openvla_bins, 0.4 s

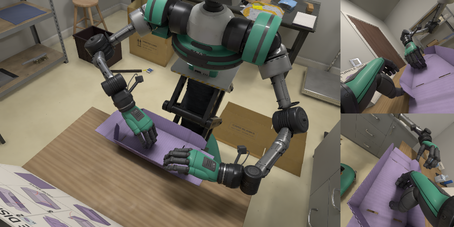R -96 85 857, -8 70 71, 82 44 -35, 50, tips 15 14 124, 21 79 125, 4 79 125, -12 80 122, -27 82 109. L 16 157 730, -74 30 60, 60 69 39, 50, tips 14 -14 125, 21 -79 125, 4 -80 126, -12 -80 122, -27 -82 109. Base. Camera 688, 8 -70 -71

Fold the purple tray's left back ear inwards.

128 128 128 128 128 128 132 128 128 128 128 128 129 128 128 128 128 128 128 128 128 128 104 101 143 128 128 128 131 128 128 128 128 128 128 128 128 128 128 128 128 128 128 128 128 128 128
